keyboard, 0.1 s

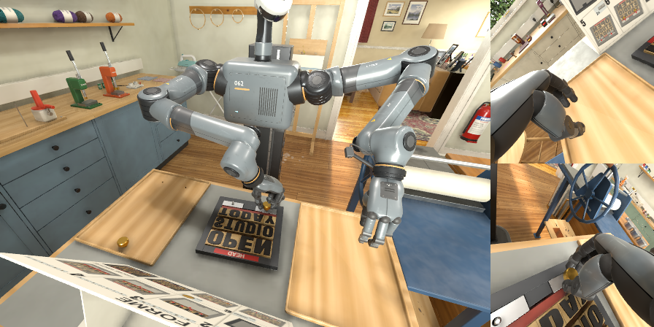R 77 490 513, -1 100 0, 94 1 35, 18, tips 17 30 123, 25 65 125, 6 64 124, -14 43 56. L 304 424 359, 0 100 0, 31 0 95, 39, tips 16 -18 124, 26 -74 125, 6 -74 125, -13 -40 66. Base. Camera 538, 1 55 84, 100 -2 0

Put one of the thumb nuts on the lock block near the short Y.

R> e9 x15 L> x1
